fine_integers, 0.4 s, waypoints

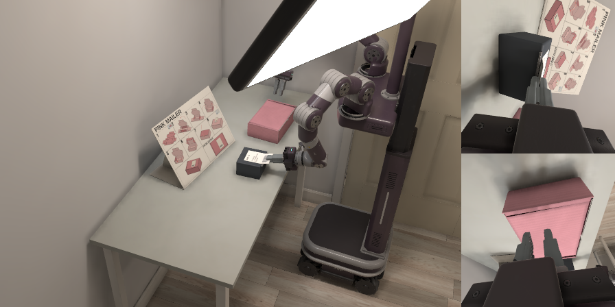R 487 -106 140, 5 37 -93, -100 6 -3, 20. L 365 353 83, 97 8 -24, 24 2 97, 0. Base. Camera -169 2042 1461, 31 -73 -61, -92 -39 0
48694,-10643,14018,-19351,20488,3459,2035,36468,35337,8295,13360,14514,11435,30,0,0,0

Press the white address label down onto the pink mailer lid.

48769,-10563,14006,-19359,20495,3451,2035,36299,35335,8690,13488,14602,11364,0,-17,-4,-1
